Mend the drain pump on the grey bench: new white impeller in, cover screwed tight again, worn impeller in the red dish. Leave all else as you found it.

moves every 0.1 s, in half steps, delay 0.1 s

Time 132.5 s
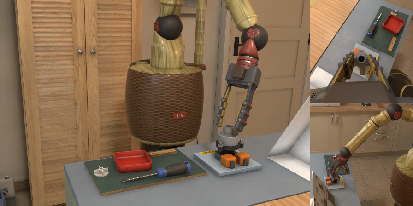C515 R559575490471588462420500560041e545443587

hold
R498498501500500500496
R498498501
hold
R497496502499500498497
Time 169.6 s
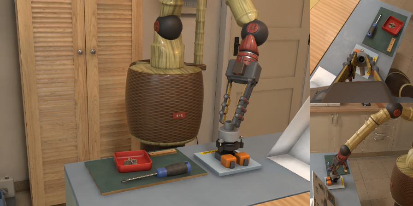C515 R559571490471588463420499560029e545440586

hold
hold
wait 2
R497498500
R497500502
R497502502
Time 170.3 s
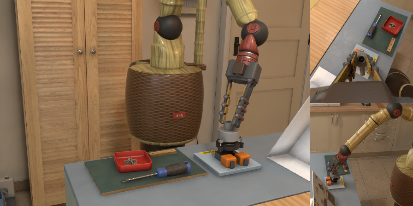C515 R559572490471588463420499560029e545440586

R497502502
R498502501
R498502501
hold
hold
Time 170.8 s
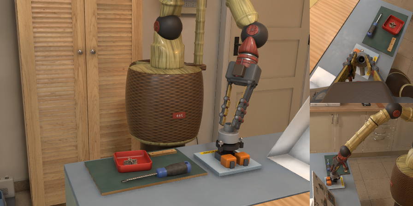C515 R559573490471588463420499560029e545441585

R497496502
hold
hold
hold
hold
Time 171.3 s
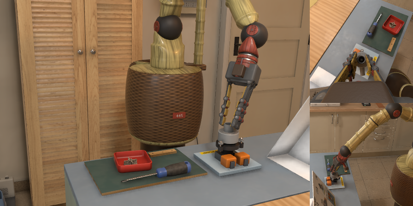C515 R559573490471588463420499560029e545441585

hold
hold
hold
R496500501
R496504501
R497506502
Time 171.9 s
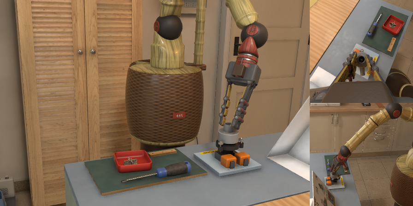C515 R559573490471588463420499560029e545441585

R498504501
R498502501
R497504502
hold
hold
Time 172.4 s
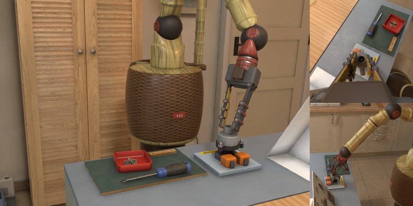C515 R559575490471588463420499560029e546442585

R496502501500500500525
hold
hold
hold
hold
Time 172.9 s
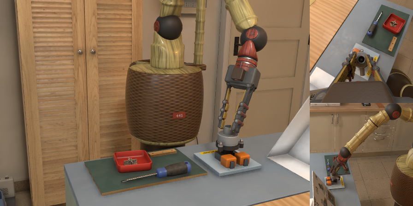C515 R558576490471588463420499560040e546442584

hold
hold
hold
hold
hold
R505476509500498500500
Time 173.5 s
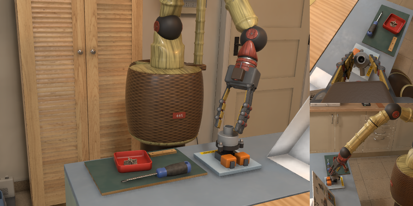C515 R558576490471588463420499560054e546442584

R507456515501494502500
R494450505511478507500
R475462491521460514500
R460480478529444521500
R452492471531432524500
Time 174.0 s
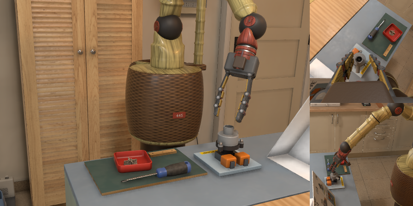C515 R555566489472590466407484534054e543436585

R448500472534426524500
R449502474534422521500
R449506474533422520500
R448508472531422517500
R449510471531420514500
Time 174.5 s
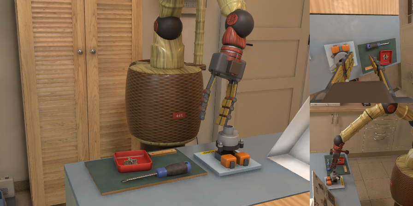C515 R542568481475594477415467458054e537437576

R451512473531418514500
R451514473530418512500
R451514473527418509500
R451516473526418507500
R452520474525418506500
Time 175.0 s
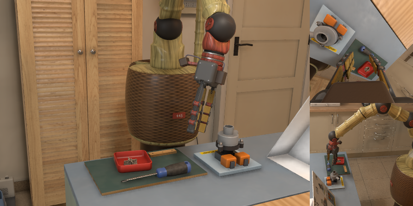C515 R528573473479597487474481405054e529442565

R453524473524420504500
R456528476520424502500
R465538482516438500500
R475544487511454501500
R485542494506474501500
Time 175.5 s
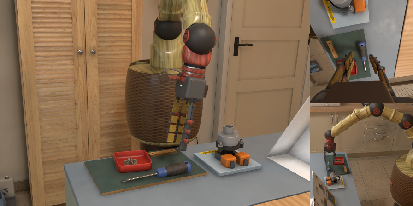C515 R518583466484598493535500406054e523452556

R496534501500490500500
R501516504
R502502503
R501494502500500500500
hold
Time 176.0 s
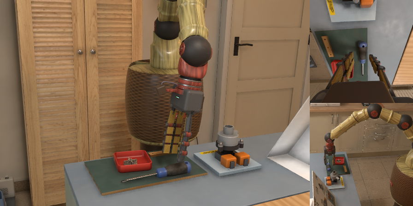C515 R517588466484598493540500408054e523455554

hold
hold
hold
R502496503
R504496505
hold
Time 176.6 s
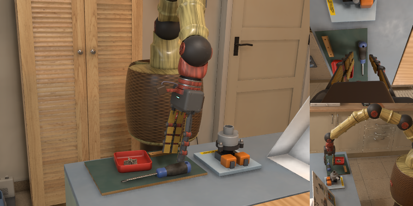C515 R518588466484599493540500408054e523455554

hold
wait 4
R508510501500504500500
R514524499500506500500
R514538499500504500500
R507538499
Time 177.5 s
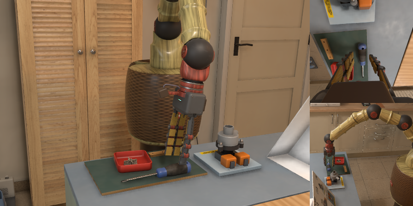C515 R520592466484599494537500407054e524459552

R502534503
R500522503
R500510503
R500500503
hold
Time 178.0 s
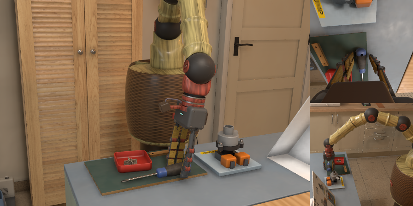C515 R520599466484599494537500407054e524463550

R500496503500502500473
hold
hold
hold
hold
